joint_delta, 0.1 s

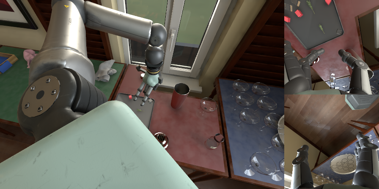R joints -11 123 -1 102 -70 28 20, 424 -541 1083, 0 0 -100, 0 100 0, 126, tips 0 -75 145, 23 74 147, 0 74 147, -23 74 147. L joints 110 71 -123 121 -74 -2 -33, 410 374 922, 0 -1 -100, 98 17 0, 37, tips 0 28 144, 23 -101 130, 0 -27 146, -23 -100 132. Torso joints 764. Base. Head 52 53. Camera 99 58 1482, 37 47 -80, 79 -62 0

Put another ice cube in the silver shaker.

R500500500501500499501500 L481601480543503441364500t500500500i500499500m500500500r500497498 B500500500
